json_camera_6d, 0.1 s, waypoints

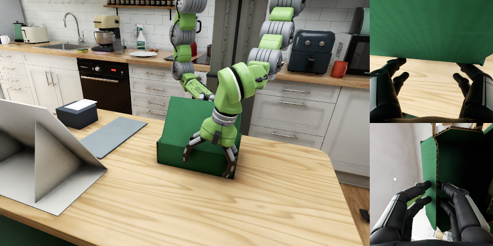R 64 -54 768, -28 7 -96, -13 98 12, 2, tips 19 -7 146, 18 11 148, -18 11 148, -18 -7 145. L 65 113 657, -20 81 55, 93 34 -16, 100, tips 19 57 147, 18 -59 146, -18 -58 147, -18 58 147. Base. Camera 1309, 3 -90 -44
{"right": {"position": [0.064, -0.054, 0.768], "rotation": [-0.949, -0.162, 0.269, -0.135, 0.984, 0.116], "gripper": 0.002, "thumb": [0.019, -0.007, 0.146], "index": [0.018, 0.011, 0.148], "middle": [-0.018, 0.011, 0.148], "ring": [-0.018, -0.007, 0.145]}, "left": {"position": [0.065, 0.113, 0.657], "rotation": [0.317, -0.481, 0.817, 0.927, 0.338, -0.161], "gripper": 0.100, "thumb": [0.019, 0.057, 0.147], "index": [0.018, -0.059, 0.146], "middle": [-0.018, -0.058, 0.147], "ring": [-0.018, 0.058, 0.147]}, "base": [0.000, 0.000, 0.000]}

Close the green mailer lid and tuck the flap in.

{"right": {"position": [0.076, -0.095, 0.808], "rotation": [-0.950, -0.159, 0.269, -0.023, 0.894, 0.447], "gripper": 0.029, "thumb": [0.018, -0.026, 0.146], "index": [0.018, 0.023, 0.147], "middle": [-0.018, 0.024, 0.147], "ring": [-0.018, -0.027, 0.146]}, "left": {"position": [0.065, 0.112, 0.659], "rotation": [0.309, -0.485, 0.818, 0.929, 0.336, -0.152], "gripper": 0.098, "thumb": [0.020, 0.054, 0.147], "index": [0.018, -0.059, 0.146], "middle": [-0.018, -0.058, 0.147], "ring": [-0.018, 0.058, 0.147]}, "base": [0.000, 0.000, 0.000]}
